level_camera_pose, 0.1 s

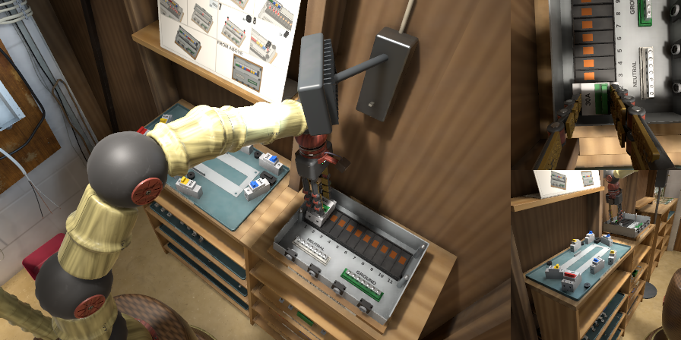R 166 817 531, 21 96 -16, -62 1 -79, 43. Base. Camera 919, -1 79 61, 100 1 0
R541704383521596484438501421043 B500500500

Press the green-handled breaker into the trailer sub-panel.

R541709383520597484438500421033
